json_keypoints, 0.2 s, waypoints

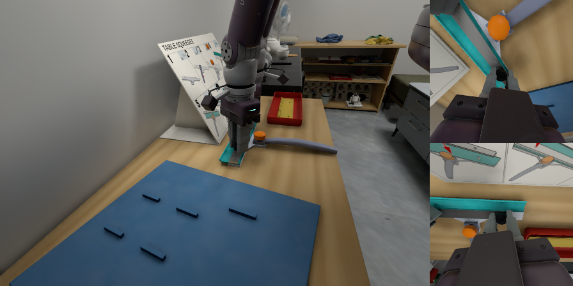R 456 -185 34, 0 0 -100, 36 -93 0, 24. L 435 -37 34, 0 0 -100, -83 56 0, 24. Base. Camera 261 425 314, 40 -78 -48, -90 -44 -4
{"right": {"points": [456.6, -185.8, 154.0, 448.6, -165.0, 34.1, 464.3, -205.8, 33.9]}, "left": {"points": [434.5, -37.1, 154.2, 417.0, -25.2, 34.2, 452.9, -49.6, 34.3]}, "base": [0.0, 0.0, 0.000]}

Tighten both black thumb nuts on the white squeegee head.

{"right": {"points": [457.7, -185.5, 154.0, 459.9, -167.2, 33.9, 454.7, -204.7, 34.0]}, "left": {"points": [433.6, -36.5, 154.3, 425.9, -19.9, 34.2, 443.6, -54.3, 34.5]}}
